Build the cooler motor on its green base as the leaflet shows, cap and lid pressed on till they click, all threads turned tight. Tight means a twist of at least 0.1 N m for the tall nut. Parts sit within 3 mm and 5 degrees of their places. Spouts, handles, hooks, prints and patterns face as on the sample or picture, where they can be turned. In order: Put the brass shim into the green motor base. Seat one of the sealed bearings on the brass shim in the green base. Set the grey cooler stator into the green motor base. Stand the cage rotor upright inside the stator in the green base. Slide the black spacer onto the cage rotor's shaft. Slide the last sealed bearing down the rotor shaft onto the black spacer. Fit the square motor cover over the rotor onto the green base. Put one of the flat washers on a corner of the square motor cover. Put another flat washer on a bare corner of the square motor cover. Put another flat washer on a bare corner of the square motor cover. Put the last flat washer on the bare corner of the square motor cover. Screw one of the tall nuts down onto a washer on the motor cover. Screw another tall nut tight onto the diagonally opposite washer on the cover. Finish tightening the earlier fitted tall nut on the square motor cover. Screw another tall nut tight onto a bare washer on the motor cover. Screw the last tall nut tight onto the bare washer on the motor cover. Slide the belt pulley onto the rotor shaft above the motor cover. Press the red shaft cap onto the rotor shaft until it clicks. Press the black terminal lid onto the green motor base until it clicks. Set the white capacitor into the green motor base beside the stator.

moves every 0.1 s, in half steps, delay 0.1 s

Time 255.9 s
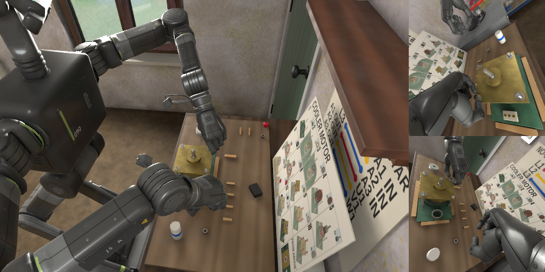C545 R496648334500600500574500567009t518530606i518564608m506543574r490540566l479539560e419608270 L500664396511599504466500594009t518470606i518436608m506456574r490460566l479461559e470600492

L502494501501408498500
L502496501501398498500
L499498502500388500500e532496413
L498498501500382500500
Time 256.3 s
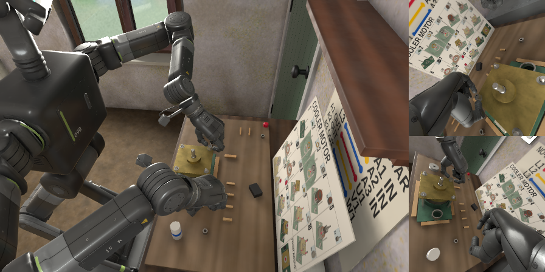C545 R496648334500600500574501567009t518530606i518564608m506543574r490540566l479539560e419608270 L500664397506599511413500548009t518470606i518436608m506456574r490460566l479461559e474601484

L497498503500382500500e525496393
L497500503502380501500e520498391
L497498503502380501500e509476392
Re502504501 L495500503502380501500e498458393
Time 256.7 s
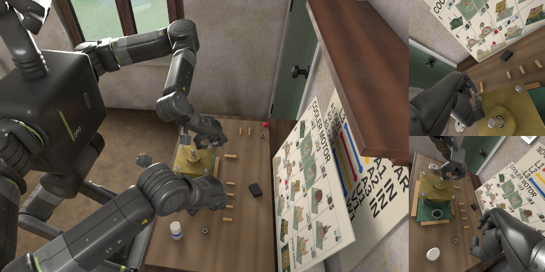C545 R496648334500600500574500567009t518530606i518564608m506543574r490540566l479539560e419607270 L500664397496599511405500470009t518470606i518436608m506456574r490460566l479461559e479600465

L495496503502382501500e489450403
L495496503502394501500e486460421
L497496503500408500500e490482441
L499498504500442500500
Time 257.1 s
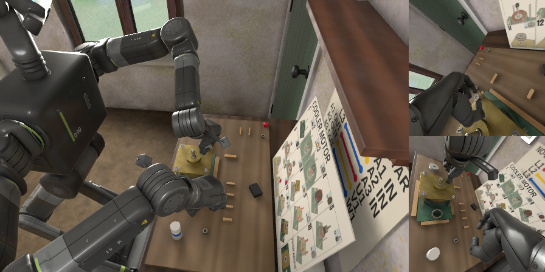C545 R496648334500600500574500567009t518530606i518564608m506543574r490540566l479539560e419608270 L499664397490599507446500416009t518470606i518436608m506456574r490460566l479461559e478592446

L499498504500474500500e498500485
hold
L498498501500500500500
hold
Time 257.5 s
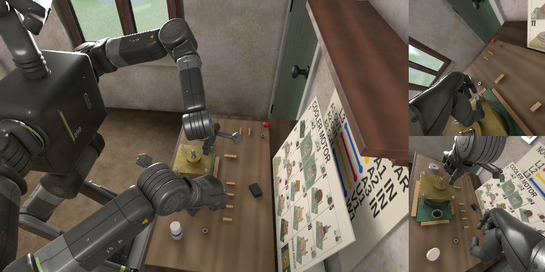C545 R496649334499600500574501567009t518530606i518564608m506543574r490540566l479539560e419608270 L499664397489599504470500405009t518470606i518436608m506456574r490460566l479461559e477591442

Lt500496500i500505500
Lt500495500
Li501506500
Lt500502500i501506500
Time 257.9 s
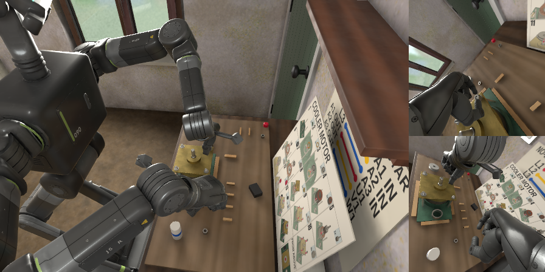C545 R496648334500600500574500567009t518530606i518564608m506543574r490540566l479539560e419608270 L499664397488599504469500405005t517467607i518439608m506456574r490460566l479461559e477591442

Li501506500
Lt500501499i500501499
Lt500497498i500503497m500500499r500500499l500500499
Lt501493497i501505496m500500497r500500497l501500497
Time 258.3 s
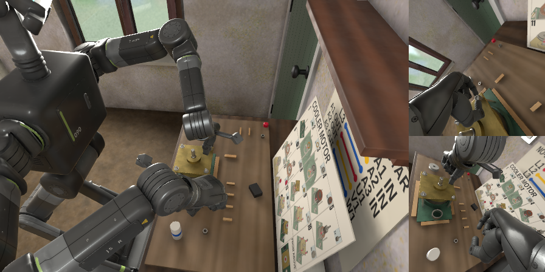C545 R496648334500600500574501567009t518530606i518564608m506543574r490540566l479539560e419608270 L499664397488599504469500405005t517469606i519443608m506456574r490460566l479461559e477591442

Lt501493497i501507496
Lm500500497r500500497
L499498502500508500500t501493497i502509496m500500497r500500497l501500498
L499498502500534500500m500500497l500500498
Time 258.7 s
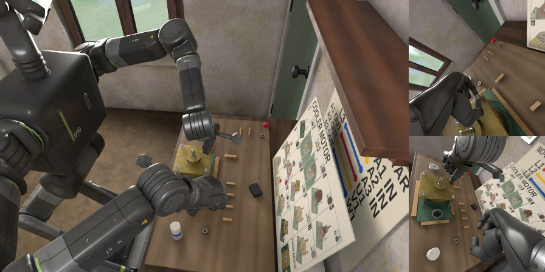C545 R496648334500600500574500567009t518530606i518564608m506543574r490540566l479539560e419608270 L499664397488599504469500405002t518467606i518443608m506456571r490460563l479461557e477591442

L499498502500564500500t500493497m500500497r500500497l500500498
L501500502498592499500m500500497r500500497l500500498e494468540
L501500502498608499500
L499500502500616500500m500500497r499499498l500499498
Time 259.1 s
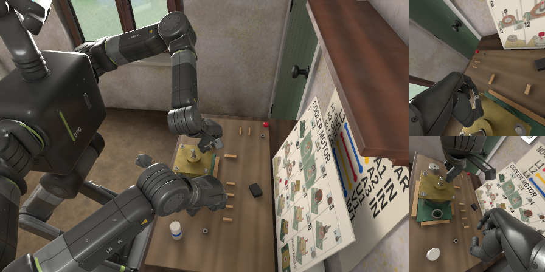C545 R496649334500600500574500567009t518530606i518564608m506543574r490540566l479539560e419608270 L499663397492599508428500430002t517467606i520443609m506456567r491460559l479461554e477588446

L499500502500618500500e492482583
L500500500500620500500
L498500499500620500500m500499498r500499499l500499499e485494602
L498500499500618500500
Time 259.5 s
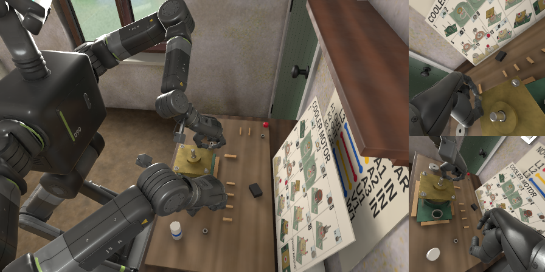C545 R496648334500600500574500567009t518530606i518564608m506543574r490540566l479539560e419608270 L500663397499599512400500494002t518467606i520443609m506456564r490459558l479460552e475583462

L496500501500614500500e478508598
L496500501500604500500r500499499l500499499
L496500501499594502500e478494554
L496500501499584502500e481482530
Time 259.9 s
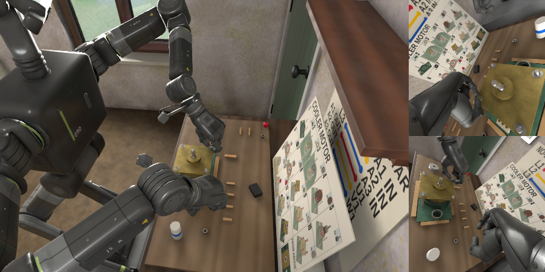C545 R496648334499600500574501567009t518530606i518564608m506543574r490540566l479539560e418608270 L501664396509599509430500571002t517466606i520443609m506455563r490458556l478458551e471584481

L495500503499572502500
L496500501500562500500e499516518
L496500501500558500500e508556529
L496500501499562502500e515594534
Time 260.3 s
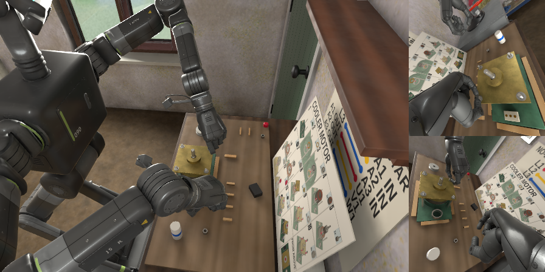C545 R496648334500600500574500567009t518530606i518564608m506543574r490540566l479539560e418608269 L501663396512599504472499596002t517466606i520443609m506455563r490458556l478458551e468583486

L496500501499568502500e515610527
L495500503499574502500e516612511
L495500503500584500500e519608487
L495500503500600500500
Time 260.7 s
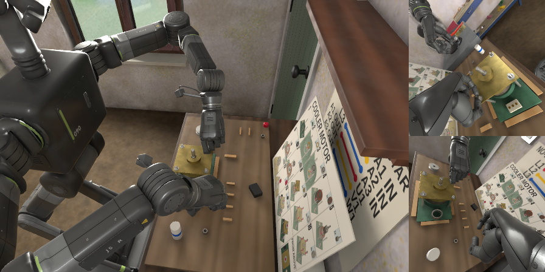C545 R496649334499600500574501567009t518530606i518564608m506543574r490540566l479539560e418607270 L500664395512599498518500598002t517466606i520443609m506455563r490458556l478458551e471602490

L495500503500614500500
L495500503500620500500
L495500503500614500500e529510400
L495500503500596500500
